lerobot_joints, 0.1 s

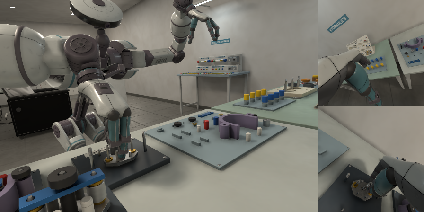R joints 143 81 -111 131 -126 78 -103, 622 -398 48, 0 -3 -100, 92 -39 1, 2, tips 20 42 153, 24 73 155, 9 55 79. L joints 123 78 -43 126 90 -102 44, 539 380 347, 0 0 -100, -100 0 0, 119, tips 22 14 152, 30 -130 154, 6 -130 154. Torso joints 334. Camera 940 -677 241, -55 80 -23, 83 55 -7
{"right_j1.pos": 142.9, "right_j2.pos": 81.2, "right_j3.pos": -110.7, "right_j4.pos": 131.3, "right_j5.pos": -125.8, "right_j6.pos": 78.0, "right_j7.pos": -103.1, "right_grip.pos": 2, "right_thumb_x.pos": 20.3, "right_thumb_y.pos": 41.6, "right_thumb_z.pos": 152.8, "right_index_x.pos": 24.3, "right_index_y.pos": 73.1, "right_index_z.pos": 154.7, "right_middle_x.pos": 8.8, "right_middle_y.pos": 55.0, "right_middle_z.pos": 78.7, "left_j1.pos": 122.8, "left_j2.pos": 78.5, "left_j3.pos": -43.2, "left_j4.pos": 125.5, "left_j5.pos": 89.7, "left_j6.pos": -101.9, "left_j7.pos": 44.0, "left_grip.pos": 100, "left_thumb_x.pos": 21.5, "left_thumb_y.pos": 13.6, "left_thumb_z.pos": 151.9, "left_index_x.pos": 29.9, "left_index_y.pos": -129.6, "left_index_z.pos": 153.6, "left_middle_x.pos": 5.8, "left_middle_y.pos": -130.1, "left_middle_z.pos": 154.5, "t1.pos": 333.9}

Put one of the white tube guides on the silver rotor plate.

{"right_j1.pos": 142.8, "right_j2.pos": 81.1, "right_j3.pos": -110.7, "right_j4.pos": 131.3, "right_j5.pos": -125.8, "right_j6.pos": 78.0, "right_j7.pos": -103.0, "right_grip.pos": 5, "right_thumb_x.pos": 20.3, "right_thumb_y.pos": 38.5, "right_thumb_z.pos": 152.8, "right_index_x.pos": 23.8, "right_index_y.pos": 74.7, "right_index_z.pos": 154.4, "right_middle_x.pos": 8.8, "right_middle_y.pos": 54.9, "right_middle_z.pos": 78.7, "left_j1.pos": 122.8, "left_j2.pos": 78.5, "left_j3.pos": -43.2, "left_j4.pos": 125.5, "left_j5.pos": 89.7, "left_j6.pos": -101.8, "left_j7.pos": 44.0, "left_grip.pos": 100, "left_thumb_x.pos": 21.5, "left_thumb_y.pos": 13.6, "left_thumb_z.pos": 151.9, "left_index_x.pos": 29.9, "left_index_y.pos": -129.6, "left_index_z.pos": 153.6, "left_middle_x.pos": 5.8, "left_middle_y.pos": -130.1, "left_middle_z.pos": 154.5, "t1.pos": 333.9}
